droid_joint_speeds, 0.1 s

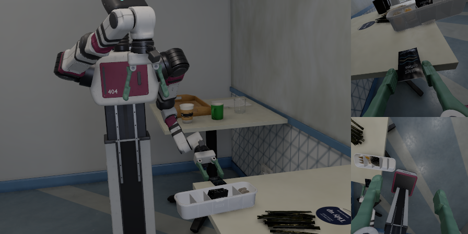R joints 108 2 14 -156 115 -154, 526 38 430, 0 0 -100, 0 -100 0, 100. L joints -52 2 98 -25 18 -152, 192 324 12, 89 12 -44, 13 -99 0, 49. Torso joints 767. Camera 1621 -69 640, -95 17 -25, 18 98 -4

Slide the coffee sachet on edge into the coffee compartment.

[-0.02, 0.00, 0.04, 0.00, 0.02, 0.01, 0.00, -0.15, 0.02, 0.38, -0.41, -0.19, 0.45, 0.62, 0.000]
